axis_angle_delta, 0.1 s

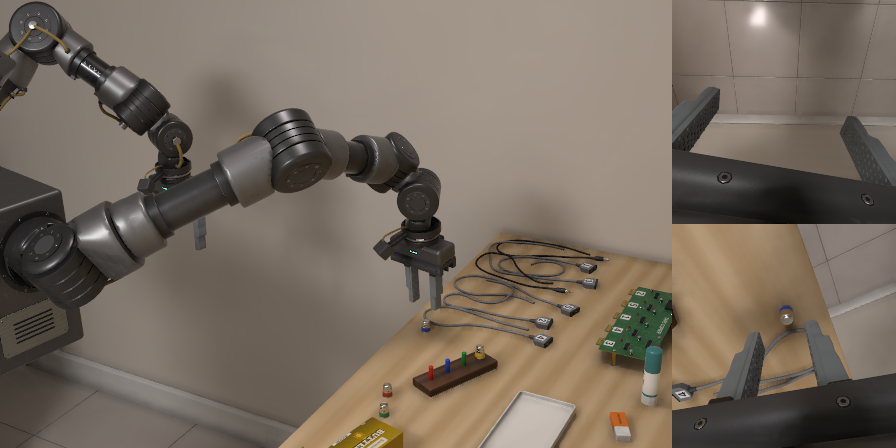R 623 -513 70, 9 0 -100, 0 100 0, 38. L 456 -35 122, 0 0 -100, 0 100 0, 110. Camera -609 -1456 884, 67 63 -39, 67 -74 -3

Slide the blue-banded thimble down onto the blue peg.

right position: 0.0 0.1 -0.3; rotation: -0.56 -0.83 -0.01 0.1
left position: 0.0 0.0 0.0
